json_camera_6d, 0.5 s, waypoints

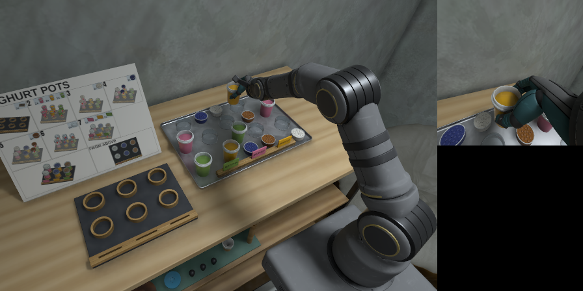R 56 -190 999, -59 31 74, 35 -73 58, 42, tips 12 13 104, 18 68 105, 3 67 105. Base. Camera 738, 5 -68 -73
{"arm": {"position": [0.056, -0.190, 0.999], "rotation": [-0.725, -0.606, -0.328, 0.349, -0.733, 0.583], "gripper": 0.042, "thumb": [0.012, 0.013, 0.104], "index": [0.018, 0.068, 0.105], "middle": [0.003, 0.067, 0.105]}, "base": [0.000, 0.000, 0.000]}

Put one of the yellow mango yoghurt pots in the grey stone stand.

{"arm": {"position": [-0.095, -0.079, 0.889], "rotation": [-0.756, -0.411, -0.510, 0.012, -0.787, 0.616], "gripper": 0.027, "thumb": [0.014, 0.030, 0.101], "index": [0.018, 0.059, 0.104], "middle": [0.003, 0.059, 0.103]}, "base": [0.000, 0.000, 0.000]}
